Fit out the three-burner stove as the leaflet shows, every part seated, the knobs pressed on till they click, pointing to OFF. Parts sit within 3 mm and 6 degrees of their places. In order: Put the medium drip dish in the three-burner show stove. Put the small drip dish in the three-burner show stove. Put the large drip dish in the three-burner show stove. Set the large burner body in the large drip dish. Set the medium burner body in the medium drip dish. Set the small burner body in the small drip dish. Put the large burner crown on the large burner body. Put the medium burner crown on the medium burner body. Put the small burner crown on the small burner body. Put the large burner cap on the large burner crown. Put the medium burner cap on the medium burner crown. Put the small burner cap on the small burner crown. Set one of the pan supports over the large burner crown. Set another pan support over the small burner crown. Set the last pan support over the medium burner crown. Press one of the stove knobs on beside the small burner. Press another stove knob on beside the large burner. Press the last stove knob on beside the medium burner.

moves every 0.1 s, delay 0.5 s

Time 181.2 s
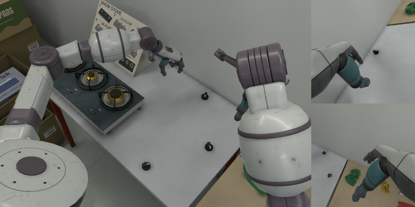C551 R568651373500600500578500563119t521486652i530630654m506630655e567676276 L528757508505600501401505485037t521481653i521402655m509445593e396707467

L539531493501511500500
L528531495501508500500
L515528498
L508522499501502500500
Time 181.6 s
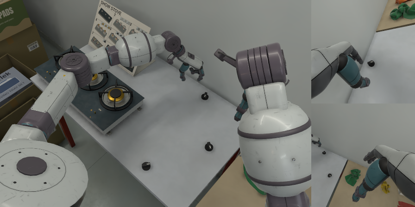C551 R568651373500600500578500563119t521486652i530630654m506630655e567676276 L553766503503600500401503510037t521481653i521402655m509445593e428714460

L502513501
L500505501501500500500
L500500501
hold
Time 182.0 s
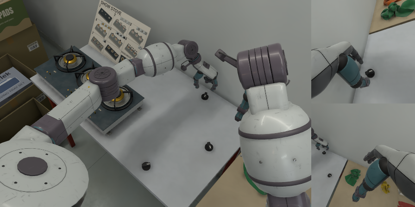C551 R568651373500600500578500563119t521486652i530630654m506630655e567676276 L568779500502600499403503524037t521481653i521402655m509445593e451720447

Lt500499500i500502500
L500501499t500496500i500505500
L500502498t500495500i500505500
Li501506500
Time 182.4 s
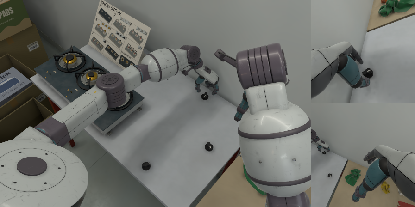C551 R568651373500600500578500563119t521486652i530630654m506630655e567676276 L569783501503600500403503525037t521481653i521402655m509445593e453721445

L500501500t500496500i501506500
L500501500t500496500i501506500
L501502500t500496500i500506500
L500502500t500496500i500506500
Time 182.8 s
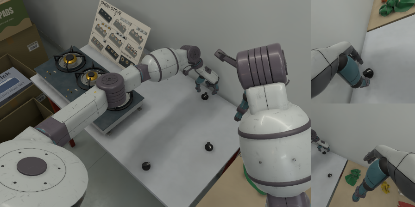C551 R568651373500600500578500563119t521486652i530630654m506630655e567676276 L569783500502600500403502525034t522479653i522405655m509445593e453722446

L500502500t500496500i501506500
L500504500t500496500i501506500
L500507500t500495500i501506500
L500510500t500495500i501506500
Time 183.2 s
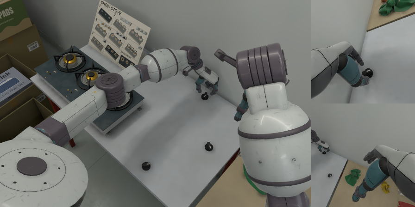C551 R568651373500600500578500563119t521486652i530630654m506630655e567676276 L569784500502600500403502525025t522474653i523412655m509445593e453722446

L500511500t499495500i500506500
L500508500t499495500i500506500
Lt500495500i501506500
Lt500495500i501506500
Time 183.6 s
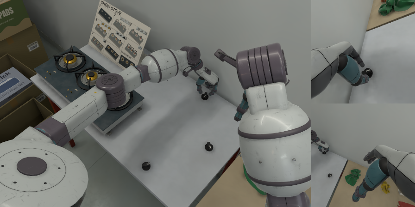C551 R568651373500600500578500563119t521486652i530630654m506630655e567676276 L569785500503600500403502525017t522470653i523420655m509445593e453723445

L500501500501499500500t500495500i501506500
L500501500t500498499i500504499
L500501500500500500500t501493498i501507497m500500498
Lt502487496i502512495m500501496
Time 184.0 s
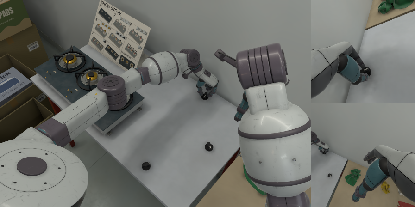C551 R568651373500600500578500563119t521486652i530630654m506630655e567676276 L569789500503600500403502525007t521464653i524427655m509445593e454724444

Lt502485496i503514495
Li502513495m500500496
Lt502485496i502514495m500500496
Lm500500496
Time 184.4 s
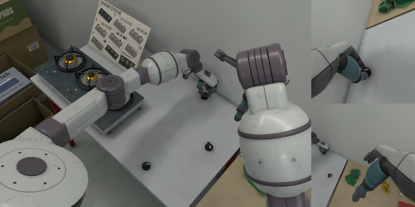C551 R568651373500600500578500563119t521486652i530630654m506630655e567676276 L569789500503600501403502524003t521462654i524431656m509445593e453724445

Lm500500496
hold
Lm500500496
L500499500
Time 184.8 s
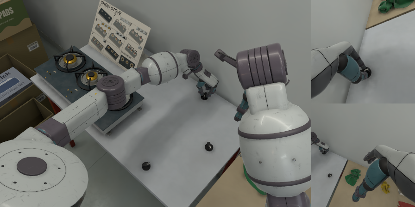C551 R568651373500600500578500563119t521486652i530630654m506630655e567676276 L569789500503600500403502525001t521461653i525432655m509446588e453724445

L500497500m500500497
L500493501m500499498
L500488500e497491503
L500484500
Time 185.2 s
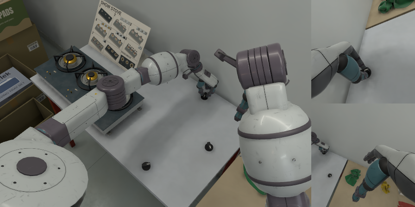C551 R568651373500600500578500563119t521486652i530630654m506630655e567676276 L569789500503600500403502525001t521460653i525432655m509446583e453724445

L500483500
L500488500
hold
hold
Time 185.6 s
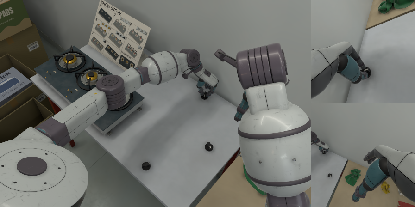C551 R568651373500600500578500563119t521486652i530630654m506630655e567676276 L569787500503600500403502525002t521460653i525432655m509445580e453723446

hold
L498491500500499500500
L495482500500498500500
L486475500500494500500
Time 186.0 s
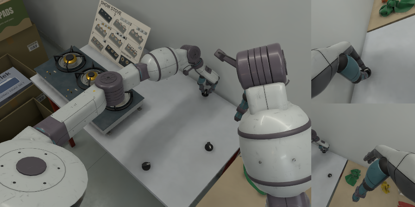C551 R568651373500600500578500563119t521486652i530630654m506630655e567676276 L569781500503600501403502525002t521460653i525432655m509445579e452720446

L476475499500490500500e447486530
L468474499500487499500
L460475498499483499500
L453476497499479499500
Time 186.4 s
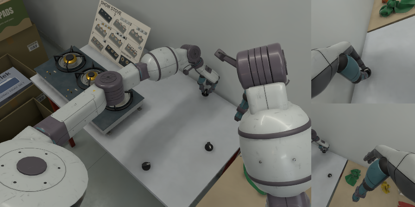C551 R569651373500600500578500563119t521486652i530630654m506630655e567676276 L569779500502600500403502524002t521460653i525432655m509445579e449719449

L445478497499476500500e426474521
L440479496499473500500e426473515
L435480497499471500500e427476509
L434482497499471500500e432483504
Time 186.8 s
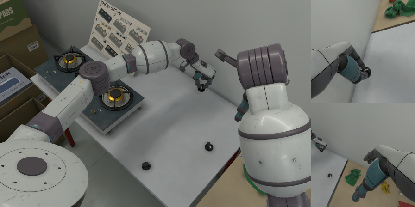C551 R568651373500600500578500563119t521486652i530630654m506630655e567676276 L559769500503600502400502509002t521460653i525432655m509445579e425712461

L434484497500471500500e438488500
L433488496499470501500e443493497
L434486497499470501500e448493495
L433489497499470501500e452496492
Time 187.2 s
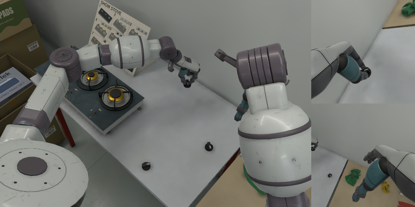C551 R568651373500600500578500563119t521486652i530630654m506630655e567676276 L536761498503600502404503473002t521460653i525432655m509445579e394702468

L433490498500470501500e455498491
L433489498500469502500e459498490
L432493497499469502500e462501490
L433494498499469502500e464503489
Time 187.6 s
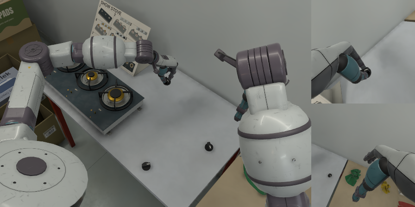C551 R568651373500600500578500563119t521486652i530630654m506630655e567676276 L508754497503600502423504436002t521460653i525432655m509445579e368699467

L433495498499469502500e466503487
L432496498499469503500
L432498498499469503500
L432499498499469502500
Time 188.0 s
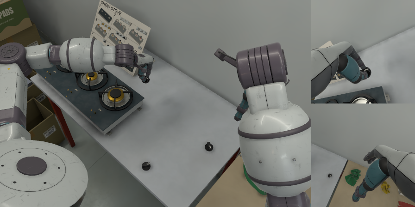C551 R568651373500600500578500563119t521486652i530630654m506630655e567676276 L480750495503600503457504410002t521460653i525432655m509445579e349699462

L432501498499469502500
L432503498499469502500
L432506498499470503500
L432509498499470503500
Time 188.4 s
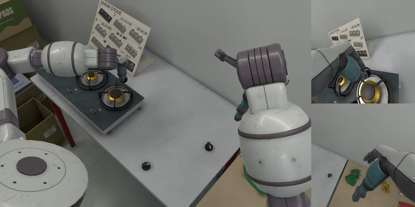C551 R568651373500600500578500563119t521486652i530630654m506630655e567676276 L452748494502600503499503400002t521460653i525432655m509445579e334701456

L443510498499474502500
L462508499499482502500
L478507500499489502500
L484507501499492502500
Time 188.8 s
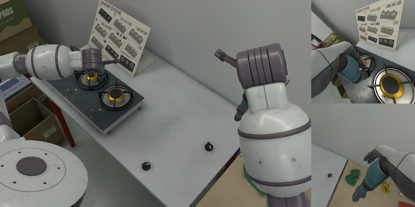C551 R568651373500600500578500563119t521486652i530630654m506630655e567676276 L424749493501600503541502409002t521460653i525432655m509445579e320704449

L484507500499493501500
L483507500499493501500
L483506500499493501500
Re500501500 L482510500500492501500e493496494
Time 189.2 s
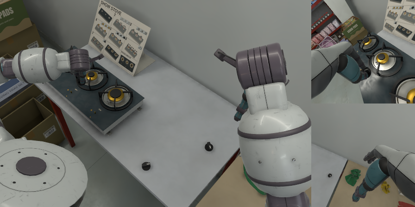C551 R568651373500600500578500563119t521486652i530630654m506630655e567676276 L404753492500600503567502426002t521460653i525432655m509445579e312706443

L480517499500491500500
L482522499500492500500
L488521500500494500500
L494515500
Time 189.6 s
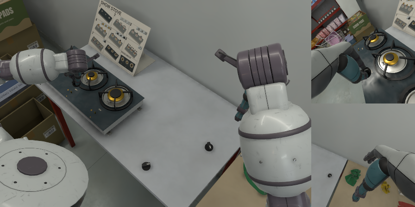C551 R568651373500600500578500563119t521486652i530630654m506630655e567676276 L397756492498600502575502433002t521460653i525432655m509445579e309706441

L499507500
hold
L500500500
hold
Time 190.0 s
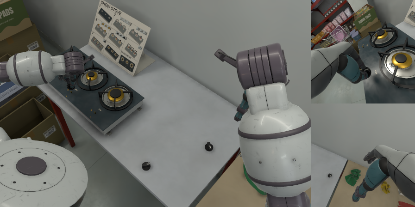C551 R568651373500600500578500563119t521486652i530630654m506630655e568676276 L390763491498600501582502442002t521460653i525432655m509445579e306705438

hold
hold
hold
L500500501
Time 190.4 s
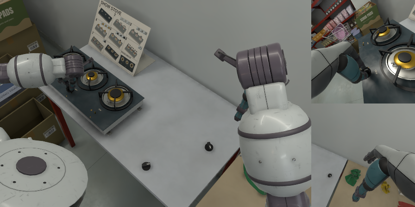C551 R568651373500600500578500563119t521486652i530630654m506630655e568676276 L389765491498600501583503444002t521460653i525432655m509445579e306705438

hold
L500500500
hold
L500501500
L499505500500500499500
L499509500
L499509500500501499500
L500507500
L500506500
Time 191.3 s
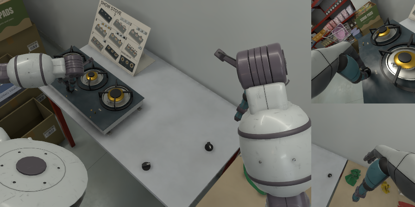C551 R568651373500600500578500563119t521486652i530630654m506630655e568676276 L389766492498600501583503444002t521460653i525432655m509445579e306705438

L500507500
L500508500
L500508500
L500508500
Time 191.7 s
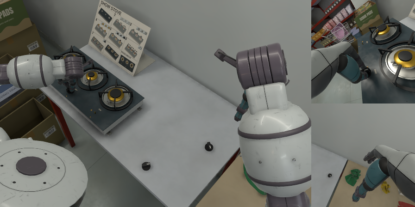C551 R568651373500600500578500563119t521486652i530630654m506630655e568676276 L389769492499600501582501443002t521460653i525432655m509445579e305705437

L500509500
L500512500
L500514500
L500514500
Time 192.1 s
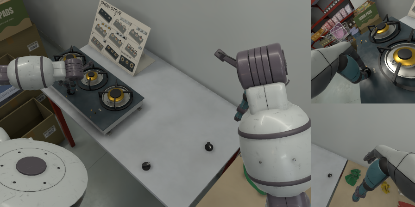C551 R568651373500600500578500563119t521486652i530630654m506630655e568676276 L389772492499600501582501443002t521460653i525432655m509445579e305705437

hold
hold
L500505500
L500496500
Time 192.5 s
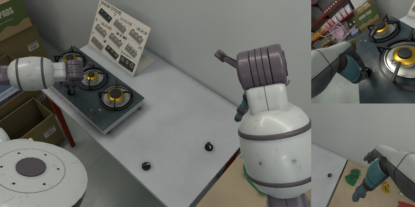C551 R568651372500600500578500563119t521486652i530630654m506630655e568676276 L389772492500600502582502443002t521460653i525431655m509445579e305705437

L500495500
hold
L500495499
hold
Lt501489497i502511496
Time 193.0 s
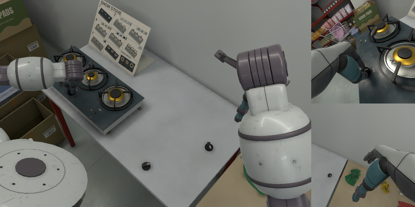C551 R568651372500600500578500563119t521486652i530630654m506630655e568676276 L389772492500600502582501443002t521460653i525431655m509445579e305705437

L500498500t500496499i500504499
L500499499t500501500i500499500
L500499499
L500498500t500501500i500499500
